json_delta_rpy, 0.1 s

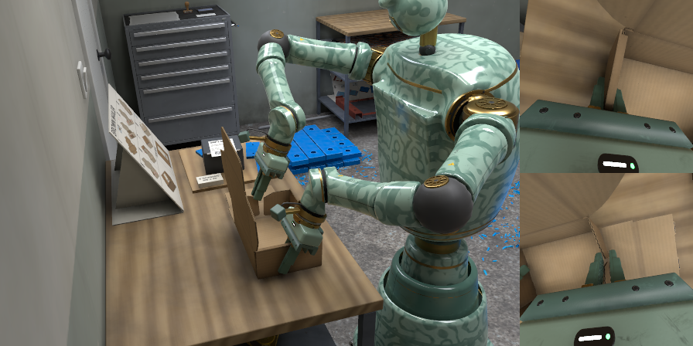R 509 -50 78, 42 2 -91, 1 -100 -1, 13. L 515 188 22, 46 -2 -89, 1 -100 3, 9. Base. Camera 758 1082 736, -20 -87 -46, -97 25 -6

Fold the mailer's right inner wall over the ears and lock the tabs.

{"right": {"position": {"x": 0.5, "y": -7.7, "z": 3.5}, "rotation": {"roll": 2.9, "pitch": 2.7, "yaw": 0.5}}, "left": {"position": {"x": 0.3, "y": 16.0, "z": 0.6}, "rotation": {"roll": -0.7, "pitch": -0.1, "yaw": -0.2}, "grip": 0.00}}
